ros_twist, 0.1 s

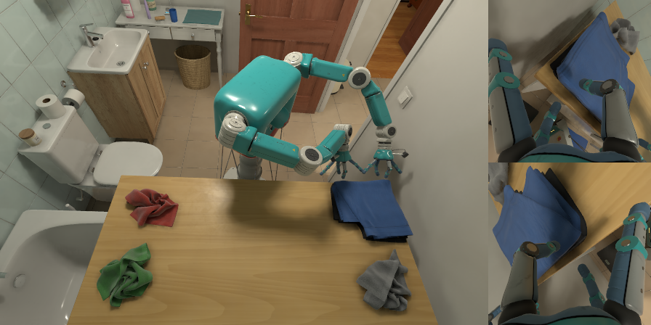R 499 5 917, 44 -41 -80, -38 72 -58, 43, tips 0 -28 123, 95 0 110, 0 28 123, -96 0 108. L 671 124 911, 41 -62 -67, 42 -52 74, 43, tips 0 28 123, 97 0 108, 0 -29 123, -96 0 108. Base. Camera 393 -787 1881, -28 50 -82, 84 54 4

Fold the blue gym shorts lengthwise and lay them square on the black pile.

right_twist: {linear: {x: -0.028, y: -0.007, z: 0.054}, angular: {x: 0.27, y: 0.18, z: 0.07}}
right_gripper: {position: 0.043}
right_thumb: {thumb_x: 0.000, thumb_y: 0.000, thumb_z: 0.000}
right_index: {index_x: 0.000, index_y: 0.000, index_z: 0.000}
right_middle: {middle_x: 0.000, middle_y: 0.000, middle_z: 0.000}
right_ring: {ring_x: 0.000, ring_y: 0.000, ring_z: 0.000}
left_twist: {linear: {x: -0.025, y: 0.006, z: 0.057}, angular: {x: 0.17, y: 0.07, z: 0.00}}
left_gripper: {position: 0.042}
left_thumb: {thumb_x: 0.000, thumb_y: 0.000, thumb_z: 0.000}
left_index: {index_x: 0.000, index_y: 0.000, index_z: 0.000}
left_middle: {middle_x: 0.000, middle_y: 0.000, middle_z: 0.000}
left_ring: {ring_x: 0.000, ring_y: 0.000, ring_z: 0.000}
cmd_vel: {linear: {x: 0.000, y: 0.000}, angular: {z: 0.00}}
